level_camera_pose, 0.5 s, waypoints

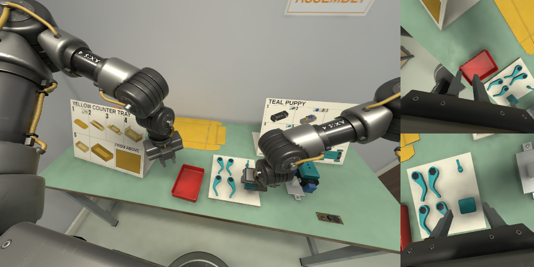R 212 532 284, 6 94 34, 99 0 -16, 69. L -115 424 305, -1 100 6, 90 -2 44, 25. Base. Camera 606, 0 68 73, 100 0 0
R553633321506594534599500484069 L471606326499600506590498544025 B500500500

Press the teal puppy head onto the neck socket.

R553639323506594534599500484058 B501500500
